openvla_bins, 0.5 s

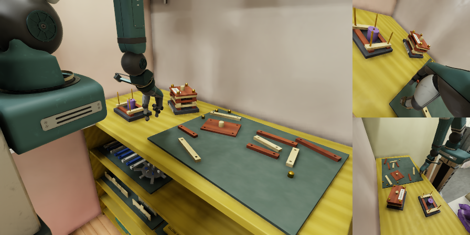R -92 -7 800, -9 92 37, 59 -25 77, 23, tips 15 20 124, 16 73 125, 6 44 74. Base. Camera 424, -1 -91 -42

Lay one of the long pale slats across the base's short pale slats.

151 149 111 129 177 181 61 128 128 128 128 128 128 128 128 128 128 128 128
